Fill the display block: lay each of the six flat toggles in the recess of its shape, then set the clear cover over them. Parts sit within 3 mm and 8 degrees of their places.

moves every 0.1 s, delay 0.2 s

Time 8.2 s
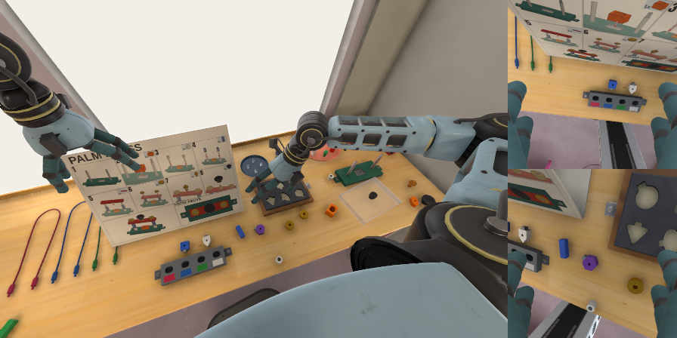C552 R507621323465593489561531573112t519434631i519566631m481566631r481434631e599555311 L419577313500600500590500543112t519566631i519434631m481434631r481566631e385542247 E475552

R485508475519446506500e484492515
R490508478516453505500e485491513
R494507482514460504500e487489511
R497505486511468503500e489491508
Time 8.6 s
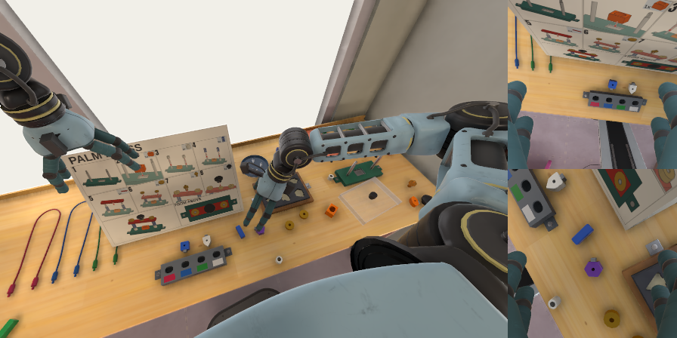C552 R500624314466593488497512599112t519434631i519566631m481566631r481434631e593553316 L419577313500600500591500543112t519566631i519434631m481434631r481566631e385542247 E475552

R499503490508477502500e491493506
R499502493505485501500
hold
hold
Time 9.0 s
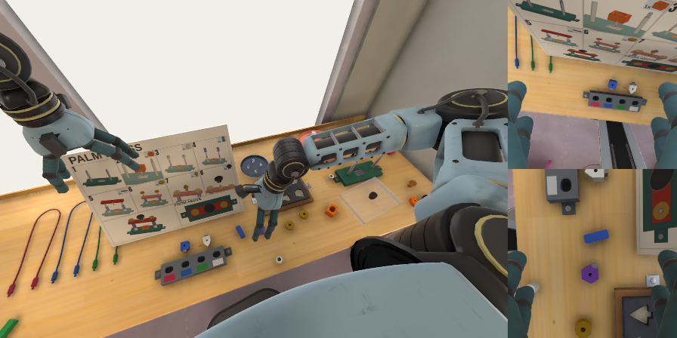C552 R500625310468594488465500594112t519434631i519566631m481566631r481434631e590550319 L419577313500600500590500543112t519566631i519434631m481434631r481566631e385542247 E475552

hold
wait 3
R501499498
hold
hold
